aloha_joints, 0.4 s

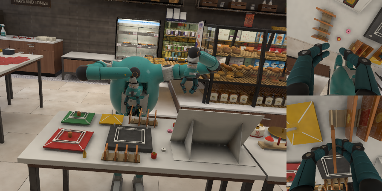R joints 111 46 -69 117 98 -93 13, 387 -27 115, 0 1 -100, 13 99 1, 3, tips 0 -12 145, 12 8 147, -12 8 147. L joints 110 94 -54 114 -64 108 -23, 402 311 263, 1 -1 -100, 26 -97 1, 24, tips 0 21 145, 12 -20 147, -12 -20 147. Torso joints 411. Base. Camera 1758 -86 678, -94 8 -32, 6 99 8
[1.924, 1.647, -0.951, 1.991, -1.119, 1.884, -0.398, 0.19, 0.000, 0.021, 0.145, 0.012, -0.020, 0.147, -0.012, -0.020, 0.147, 1.942, 0.807, -1.199, 2.035, 1.705, -1.619, 0.218, 0.02, 0.000, -0.012, 0.145, 0.012, 0.008, 0.147, -0.012, 0.008, 0.147, 0.411, 0.000, 0.000, 0.000]

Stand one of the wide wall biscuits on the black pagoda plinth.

[1.925, 1.647, -0.950, 1.991, -1.118, 1.885, -0.398, 0.20, 0.000, 0.021, 0.145, 0.012, -0.020, 0.147, -0.012, -0.020, 0.147, 1.978, 0.655, -1.228, 1.551, 1.660, -1.645, -0.160, 0.00, 0.000, 0.001, 0.140, 0.012, -0.002, 0.143, -0.012, -0.002, 0.143, 0.411, 0.000, 0.000, 0.000]
